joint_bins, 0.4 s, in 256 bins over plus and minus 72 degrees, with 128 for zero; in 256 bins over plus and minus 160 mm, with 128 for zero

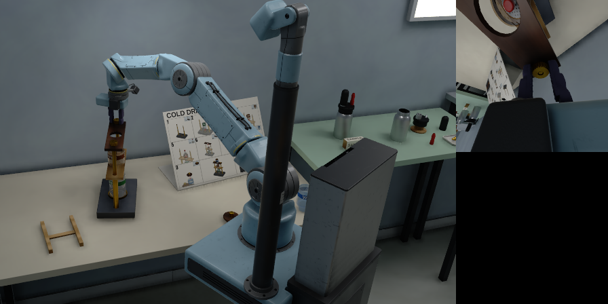R joints 10 58 17 50 -42 88 -136, 741 -37 293, -1 -1 -100, 91 41 -1, 24. Torso joints 567. Base. Camera -627 1089 1159, 54 -69 -49, -76 -64 6

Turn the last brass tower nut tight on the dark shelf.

121 126 114 129 141 127 202 1 128 128 128 128
